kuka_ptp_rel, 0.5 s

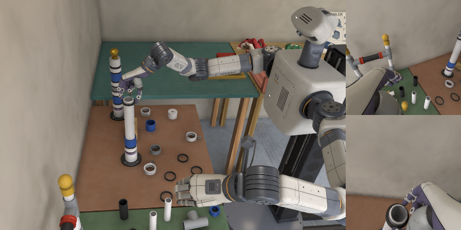R joints 75 12 -42 73 28 -93 66, 733 -84 336, 16 29 -94, 90 -44 1, 31, tips 15 14 124, 15 77 125, 6 44 71, -10 41 64, -21 39 58. L joints 75 69 -47 75 109 -80 6, 576 416 368, -10 -53 -85, -98 20 -1, 96, tips 15 12 123, 21 -106 124, 4 -106 125, -13 -107 122, -28 -104 102. Torso joints 627. Camera 783 916 1015, -18 -78 -61, -98 19 5

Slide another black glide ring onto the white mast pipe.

R: PTP_REL {A1 -11.96, A2 4.11, A3 5.07, A4 9.19, A5 -0.69, A6 11.34, A7 5.70}
R: GRIP(27.8)
L: PTP_REL {A1 -0.02, A2 -0.02, A3 0.00, A4 -0.10, A5 0.02, A6 -0.01, A7 -0.08}
